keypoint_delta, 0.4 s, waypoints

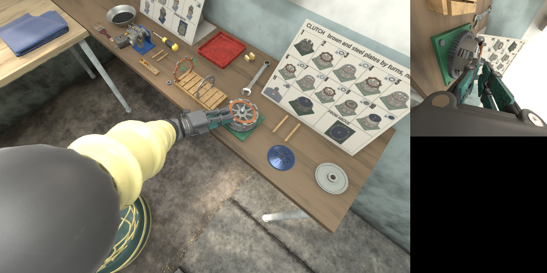R 63 603 365, 89 22 41, 20 -97 10, 10. Base. Camera 691, -2 91 42, 100 2 0

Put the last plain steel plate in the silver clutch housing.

R470465504490523501501516493 B500500500
